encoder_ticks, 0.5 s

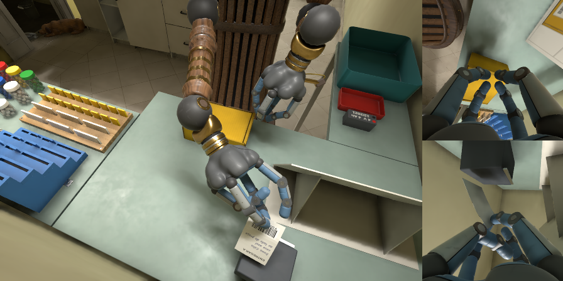R joints -20 29 17 63 48 -44 -117, 927 51 987, 67 63 -38, -39 74 55, 0, tips 0 35 120, 7 -1 176, 0 42 179, -8 -2 177. L joints -6 7 -8 111 13 -108 -104, 576 66 946, 9 -24 -97, 55 82 -15, 19, tips 0 19 179, 19 0 178, 0 -20 179, -19 0 178. Torso joints 527. Base. Camera 1066 -52 1463, -57 -6 -82, -12 99 1
1823,2378,2243,2766,2590,1544,715,0,0,35,120,7,-1,176,0,42,179,-8,-2,177,1980,2124,1958,3313,2201,814,865,19,0,19,179,19,0,178,0,-20,179,-19,0,178,527,0,0,2048

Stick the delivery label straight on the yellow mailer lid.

1861,2274,2278,2936,2612,1426,716,0,0,35,120,1,0,172,0,42,179,-1,-2,172,1980,2124,1958,3312,2201,815,865,19,0,19,179,20,0,178,0,-19,179,-20,0,178,528,0,0,2048
